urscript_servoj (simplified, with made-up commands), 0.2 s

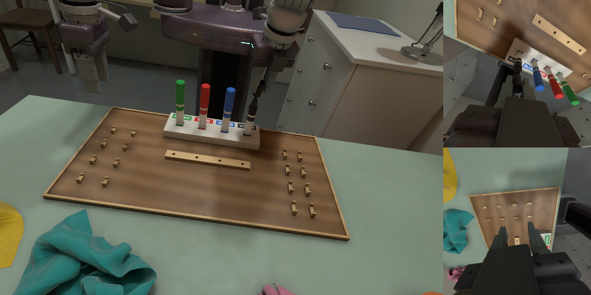R joints 7 24 23 89 -1 43 76, 478 -242 190, 1 -1 -100, -99 -13 0, 45. L joints -9 15 29 99 8 50 23, 375 112 191, -22 -7 -97, 33 -94 0, 22. Torso joints 717. Base. Camera 941 51 465, -75 -1 -66, -12 99 12
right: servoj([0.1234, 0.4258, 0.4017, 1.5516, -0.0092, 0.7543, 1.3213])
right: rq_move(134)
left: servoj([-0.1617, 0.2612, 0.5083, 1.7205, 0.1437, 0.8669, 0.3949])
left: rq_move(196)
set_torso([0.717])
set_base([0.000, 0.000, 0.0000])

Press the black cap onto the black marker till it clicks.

left: servoj([-0.1613, 0.2867, 0.5278, 1.7143, 0.1519, 0.8254, 0.3849])
left: rq_move(254)
set_base([0.000, 0.000, 0.0002])
